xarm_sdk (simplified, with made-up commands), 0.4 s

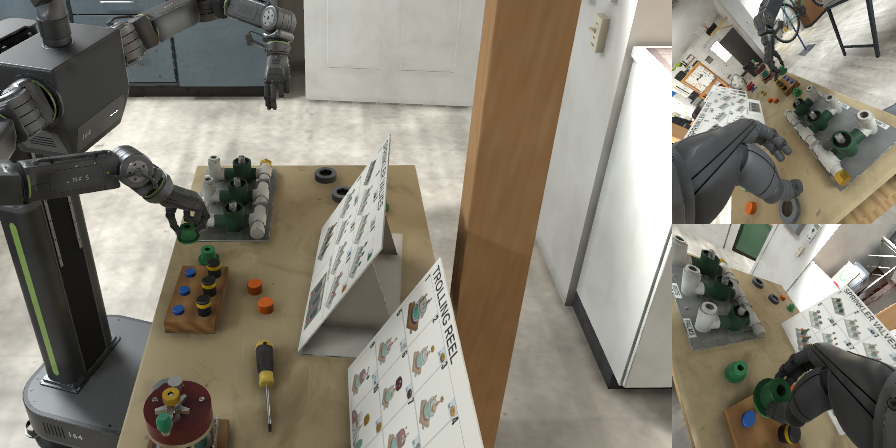R 442 -213 137, 0 -1 -100, 72 69 -1, 25, tips 12 19 104, 20 57 105, 5 55 105, -8 35 47, -18 35 43. L 443 280 203, 1 0 -100, -26 97 0, 31, tips 13 -17 105, 20 -61 105, 6 -61 105, -9 -34 55, -18 -32 50. Base. Camera 1089 -1310 995, -24 79 -56, 96 29 1
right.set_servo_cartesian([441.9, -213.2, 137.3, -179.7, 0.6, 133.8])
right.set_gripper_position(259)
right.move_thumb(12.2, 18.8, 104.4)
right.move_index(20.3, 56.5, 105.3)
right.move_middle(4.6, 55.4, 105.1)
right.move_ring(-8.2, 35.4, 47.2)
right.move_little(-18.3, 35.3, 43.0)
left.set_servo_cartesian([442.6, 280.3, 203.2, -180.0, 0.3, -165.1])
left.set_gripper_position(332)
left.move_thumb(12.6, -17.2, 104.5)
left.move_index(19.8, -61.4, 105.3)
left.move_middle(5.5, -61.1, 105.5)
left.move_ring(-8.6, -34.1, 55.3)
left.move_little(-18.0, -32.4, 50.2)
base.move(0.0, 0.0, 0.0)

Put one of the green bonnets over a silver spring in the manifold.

right.set_servo_cartesian([429.8, -91.2, 134.4, -180.0, 0.2, 134.0])
right.set_gripper_position(102)
right.move_thumb(14.5, 35.4, 99.8)
right.move_index(18.9, 47.3, 102.6)
right.move_middle(4.5, 47.7, 102.2)
right.move_ring(-8.3, 35.0, 47.4)
right.move_little(-17.9, 34.9, 42.9)
left.set_servo_cartesian([442.7, 280.6, 203.2, -180.0, 0.3, -165.0])
left.move_thumb(12.6, -17.0, 104.9)
left.move_index(19.8, -60.8, 105.2)
left.move_middle(5.5, -61.2, 105.2)
left.move_ring(-8.6, -34.2, 54.6)
left.move_little(-17.8, -32.4, 50.3)
base.move(0.1, -0.1, 0.0)
